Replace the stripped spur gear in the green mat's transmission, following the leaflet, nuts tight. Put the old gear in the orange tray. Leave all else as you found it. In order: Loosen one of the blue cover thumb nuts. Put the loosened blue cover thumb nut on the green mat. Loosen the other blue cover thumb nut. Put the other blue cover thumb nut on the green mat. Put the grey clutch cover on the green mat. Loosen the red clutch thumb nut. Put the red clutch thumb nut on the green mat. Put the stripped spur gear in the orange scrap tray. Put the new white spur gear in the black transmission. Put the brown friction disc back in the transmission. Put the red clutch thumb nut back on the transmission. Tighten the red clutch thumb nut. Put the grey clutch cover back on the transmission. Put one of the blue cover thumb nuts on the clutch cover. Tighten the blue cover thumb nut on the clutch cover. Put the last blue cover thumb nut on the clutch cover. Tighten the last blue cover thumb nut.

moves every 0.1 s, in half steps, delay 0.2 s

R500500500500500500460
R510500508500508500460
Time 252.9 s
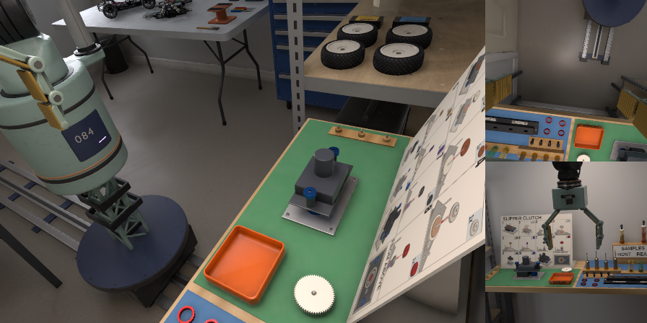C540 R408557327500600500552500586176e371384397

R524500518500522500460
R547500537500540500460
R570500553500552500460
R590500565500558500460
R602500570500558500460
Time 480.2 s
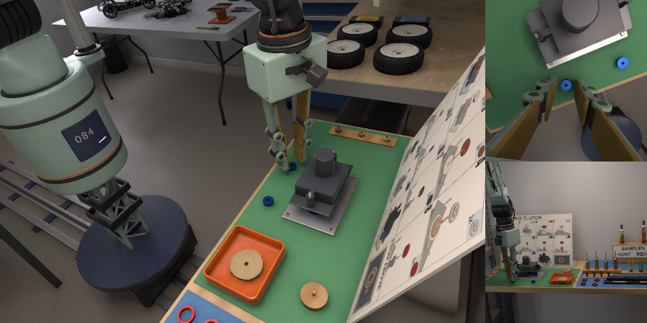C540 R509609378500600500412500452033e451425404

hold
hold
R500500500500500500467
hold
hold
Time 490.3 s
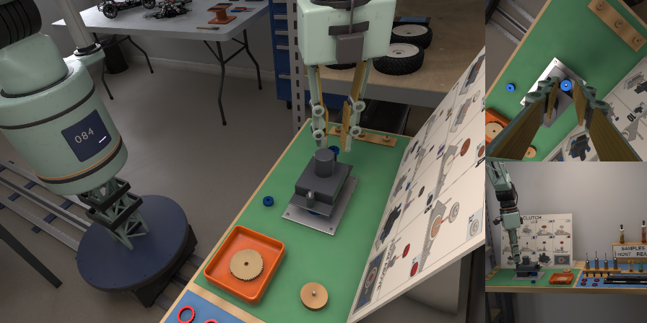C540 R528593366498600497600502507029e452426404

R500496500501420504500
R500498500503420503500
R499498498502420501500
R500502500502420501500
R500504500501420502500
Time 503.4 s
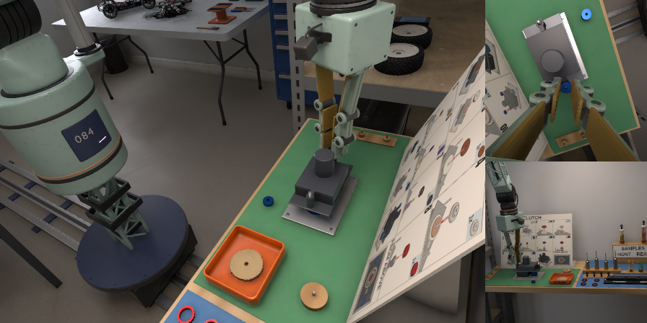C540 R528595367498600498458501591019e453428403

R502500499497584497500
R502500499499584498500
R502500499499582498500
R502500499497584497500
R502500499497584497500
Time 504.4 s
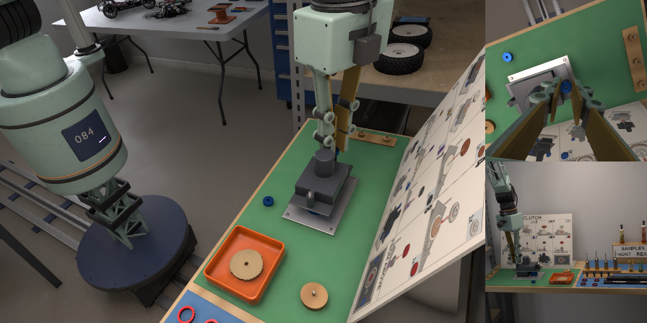C540 R528595367498600497589503546020e453428403

R500500500497584497500
R499500498499584496500
R499500498499584496500
R499500498499584496500
R499500498498584499500
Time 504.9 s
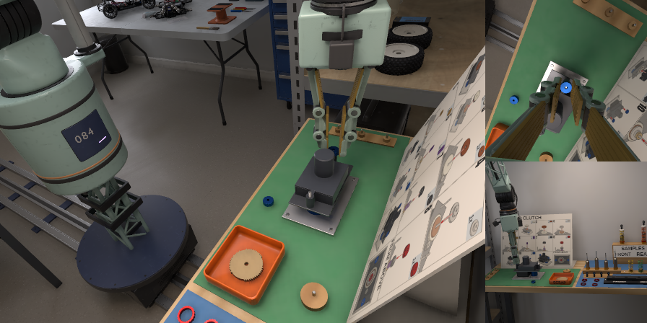C540 R528595367498600497598501479019e453428403

R499500498498584499500
R500500500497584497500
R500500500497584497500
R499500498497584497500
R499500498498584499500
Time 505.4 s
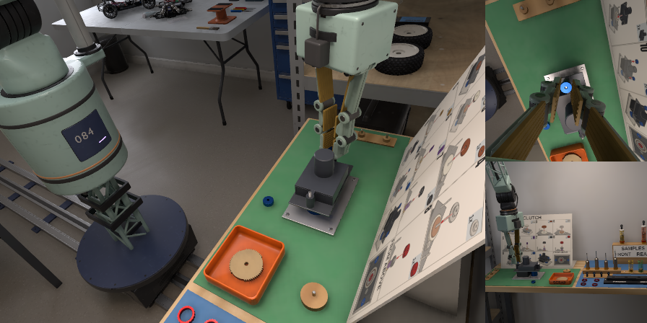C540 R528595367498600498550499413019e453428403

R499500498498578499510
R500500500498552499509
R500500500498524499500
hold
hold
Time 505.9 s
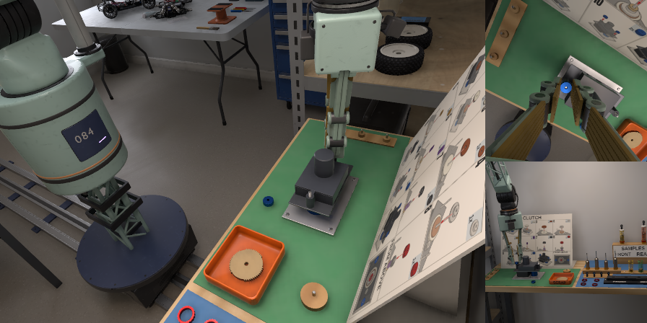C540 R529595366498600498484498401024e453428403

hold
hold
hold
R500498500500468500500
R500496500501436502500
R500496500501420502500
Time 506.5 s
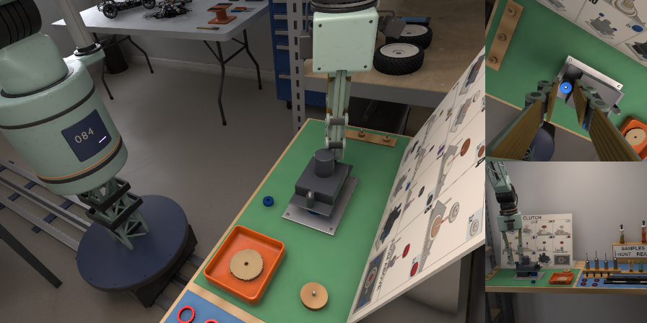C540 R528595367498600497482497402029e453428403

R500496500502420501500
R500496500503420503500
R500496500501420504500
R500498500501420502500
R498496501502420501500
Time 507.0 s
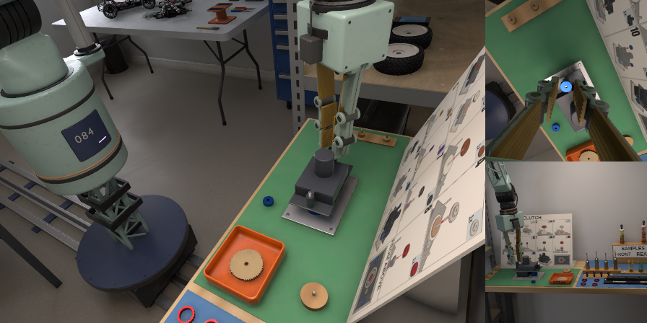C540 R528594367498600497545498411029e453427404

R499496498502420501500
R502496499501420504500
R500496500501420504500
R500496500501420502500
R500498500502420501500
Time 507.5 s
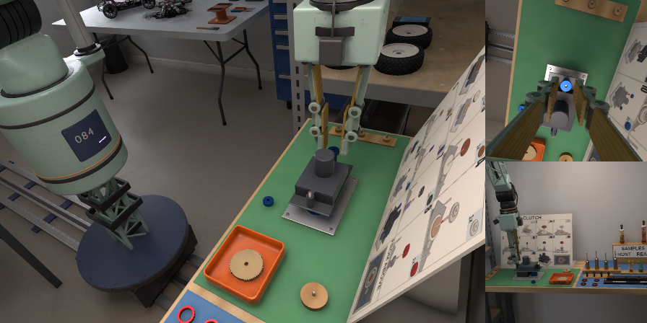C540 R528593367498600497593500464029e452427404

R500496500502420501500
R500496500501420504500
R498496501501420502500
R500498500501420502500
R499498498501420502500
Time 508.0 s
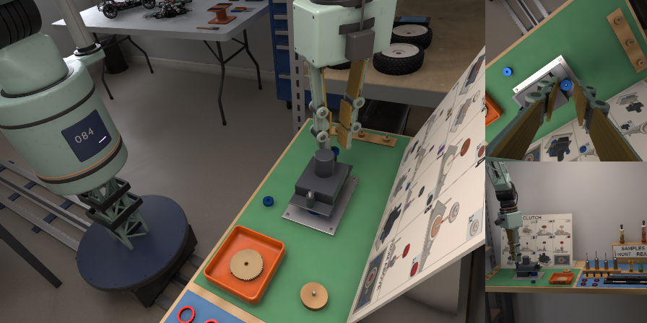C540 R528592366498600497594502535029e452426404

R502500499501418504500
R501502502501420504500
R500504500501420504500
R498504501502420501500
R500502500502420501500
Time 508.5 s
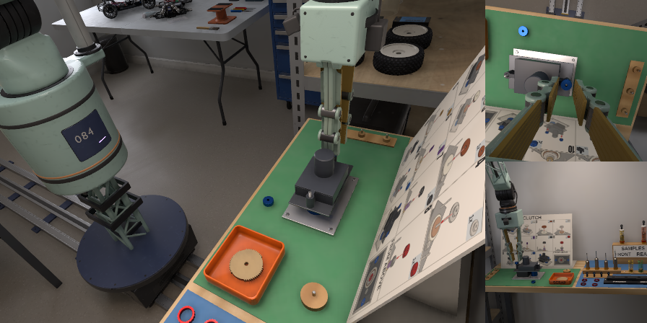C540 R528592367498600497546504589029e452426404

R500502500501420502500
R500504500501420502500
R500504500501420504500
R500504500501420504500
R502504499502420501500
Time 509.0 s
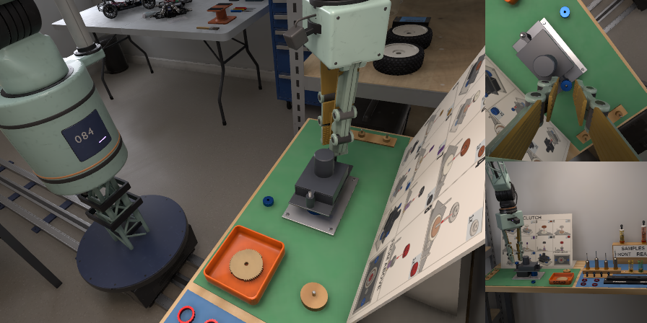C540 R528593367498600497475503597029e452426404

R500504500502420501500
R499502498501420502500
R501502502501420502500
R500504500501420502500
R500504500502420501500
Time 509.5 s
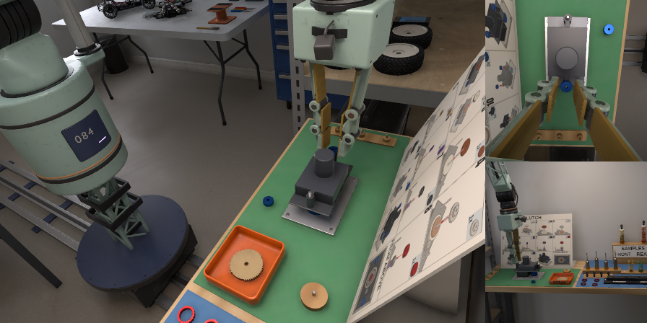C540 R528594367498600497417500555029e452427404

R500504500502420501500
R499502498501420502500
R500504500501420502500
R500502500501420504500
R500502500501426504500
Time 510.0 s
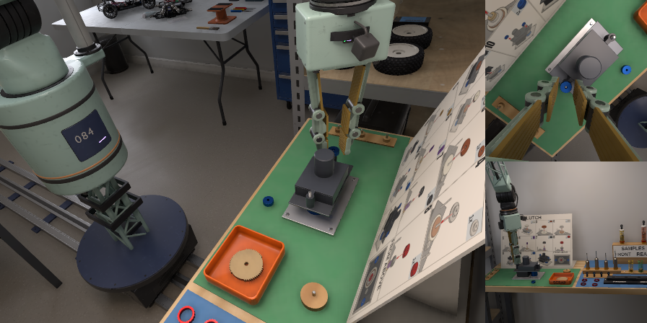C540 R528595367499600497400498493029e453427403

R500500500501452502500
hold
hold
hold
R500500500500504500484
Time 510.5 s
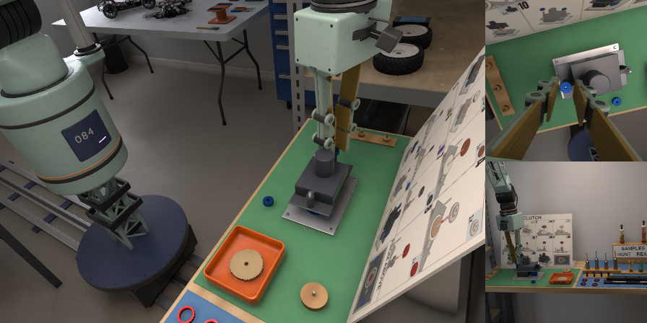C540 R528595367498600497421496439029e453428403

R500500500500512500500
R502500499499538498500
R502500499499566498500
R500500500499582496500
R500500500499584496500
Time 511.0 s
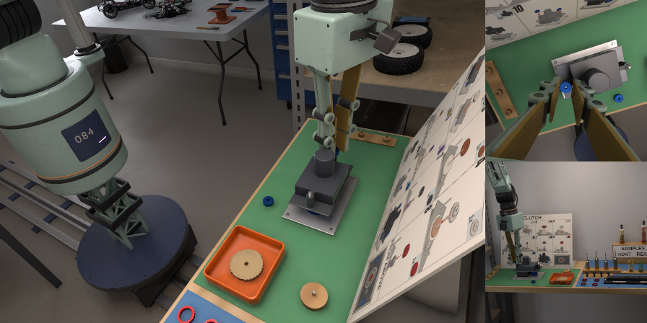C540 R528595367498600497417497445023e453428403

R500500500497584497492
R500500500499584498500
R500500500499584498500
R500500500499584496500
R500500500497584497500
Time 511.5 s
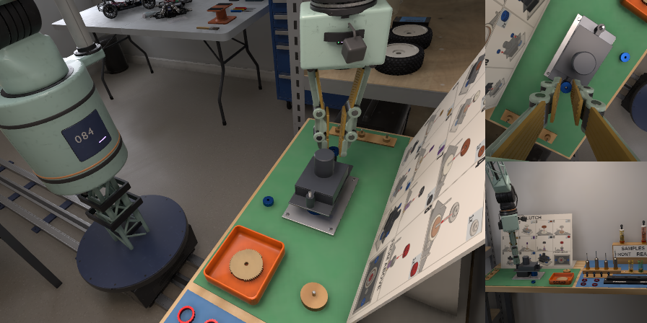C540 R528595367498600497402499522019e453428403

R500500500497584497500
R502500499499584496500
R502500499499584496500
R502500499497584497500
R502500499497584497500
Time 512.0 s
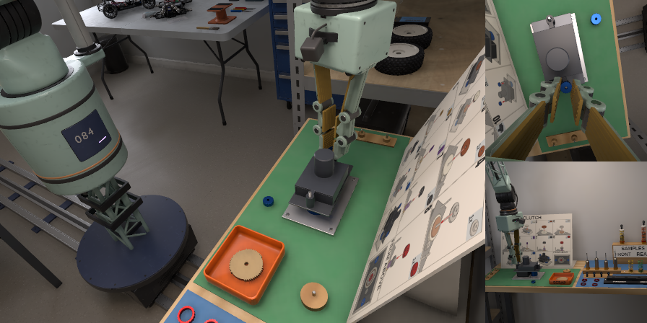C540 R528595367498600497445501583019e453428403

R502500499497584497500
R502500499499584496500
R502500499499584496500
R502500499497584497500
R502500499497584497500
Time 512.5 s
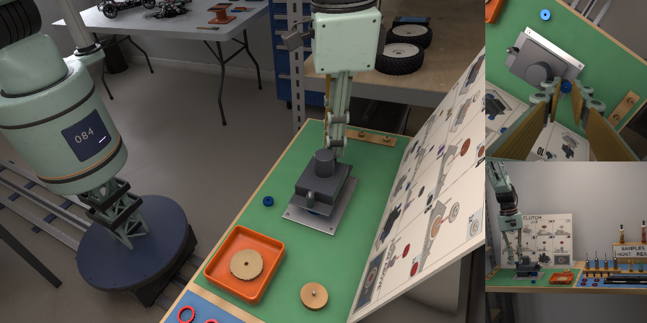C540 R528595367498600497518503598020e453428403

R502500499497584497500
R502500499499584496500
R502500499499584496500
R501500498499584496500
R501500498497584497500
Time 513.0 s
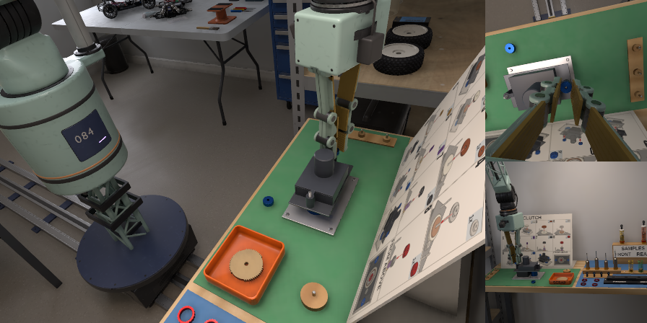C540 R528595367498600497581503559020e453428403

R501500498497584497500
R500500500497582497500
R499500498499582496500
R499500498499584496500
R499500498499584496500
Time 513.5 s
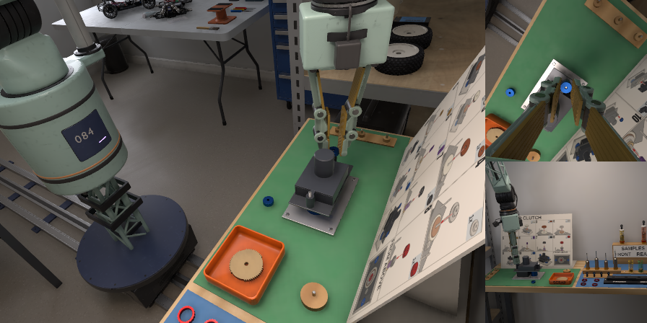C540 R528595367498600497599502487019e453428404

R499500498497584497500
R499500498497584497500
R500500500497584497500
R499500498497584497500
R500500500498584499500
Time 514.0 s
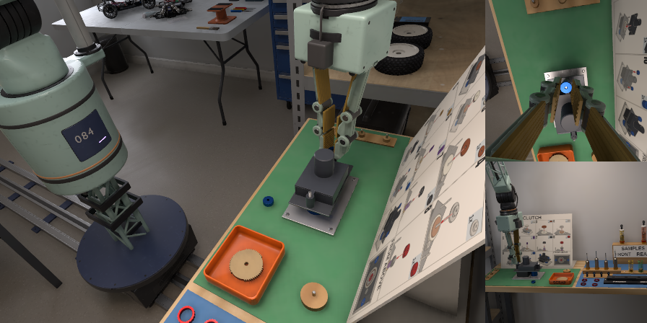C540 R528595367498600498568499427019e453428403

R499500498498584499500
R500500500497578497510
R500500500497552497509
R500500500498524499500
R500500500
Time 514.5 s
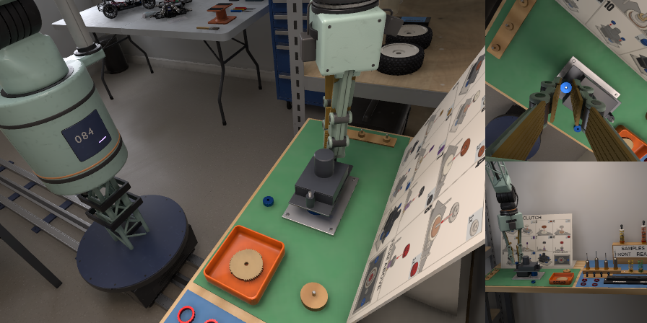C540 R528595367498600498492497400022e453428403

hold
R500500500500500500500
hold
hold
hold
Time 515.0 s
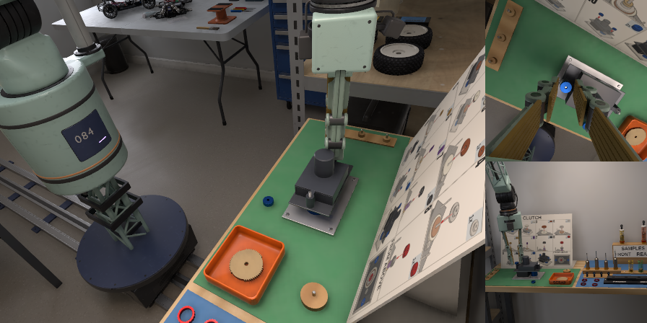C540 R528595367498600497481497402029e453428403

R500498500501466502500
R500496500501434502500
R500496500502420501500
R500496500502420501500
R500498500501420502500
R500496500501420504500
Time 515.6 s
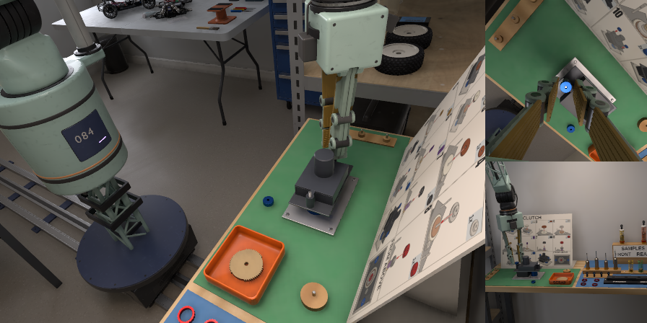C540 R528595367498600497518497402029e453427403

R500496500501420504500
R500496500502420501500
R500496500502420501500
R500496500501420502500
R500498500501420504500
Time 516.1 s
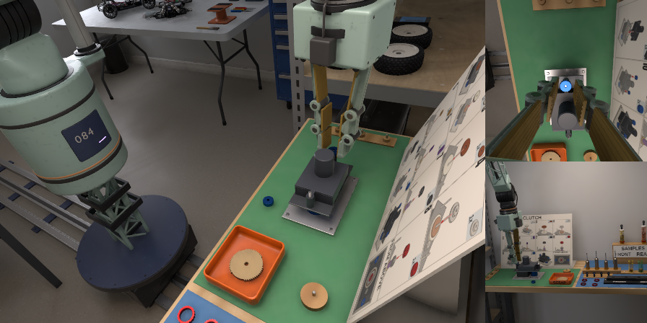C540 R528594367498600497579500439029e452427404

R500496500501420504500
R499496498501420502500
R500496500502420501500
R500496500502420501500
R500496500501420504500
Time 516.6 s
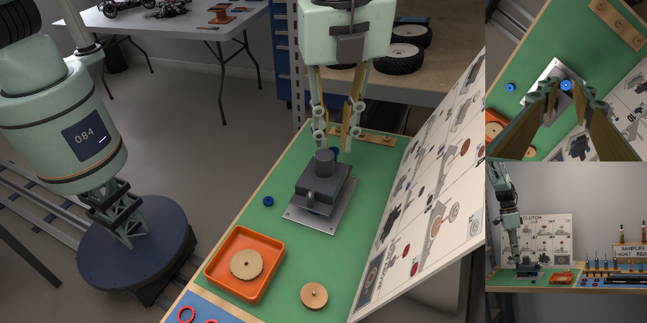C540 R528593366498600497600502507029e452426404

R500498500501420504500
R500498500501420502500
R500500500501420502500
R499500502501420502500
R500504500501420504500
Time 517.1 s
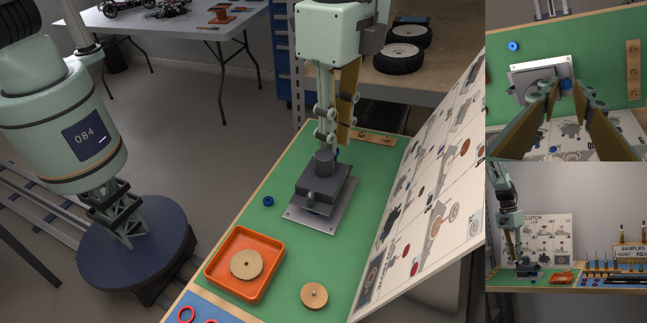C540 R529592367498600497575503566029e452426404

R499504498503420503500
R502504499502420501500
R500504500501420502500
R500504500501420502500
R500504500501420502500
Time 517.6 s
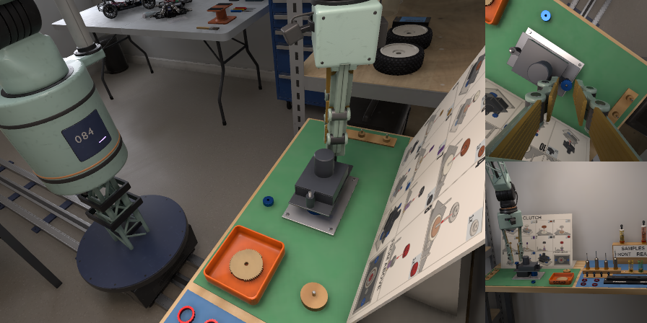C540 R528593366498600497504503600029e452426404

R500502500501420502500
R501502502501420504500
R500504500501420504500
R500504500502420501500
R500504500502420501500
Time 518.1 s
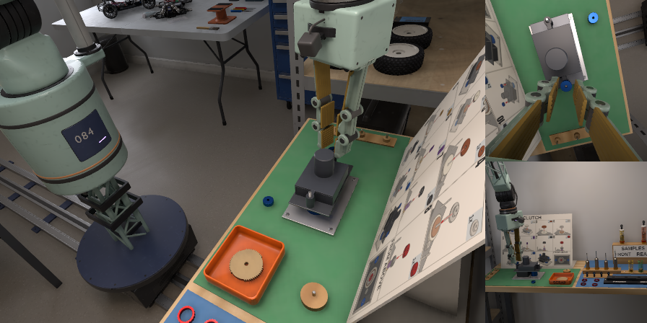C540 R528594367498600497436501577029e452427404

R500502500501420502500
R500504500501420502500
R500504500501420502500
R499504498502420501500
R500504500503420503500
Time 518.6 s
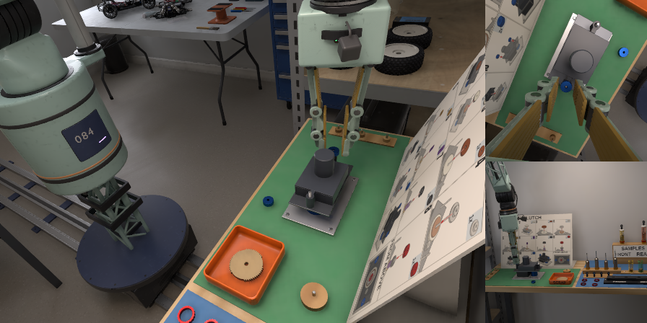C540 R528595367498600497401499515029e453427404

R500502500501420504500
R500500500501424502500
R500500500500452500500
R499500498500482500500
hold
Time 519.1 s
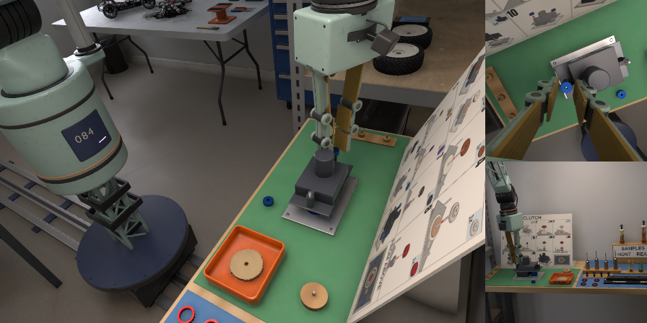C540 R528595367498600497416497446029e453428403

hold
hold
R501500502500502500484
hold
R500500500500500500500
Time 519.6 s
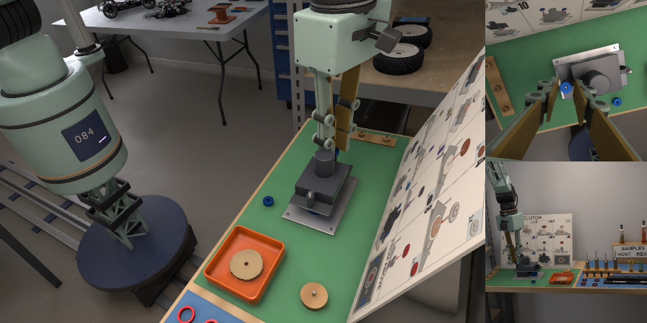C540 R528595366498600497421497439029e453428403

hold
hold
R500500500500500500492
hold
hold
R500500500500532500500
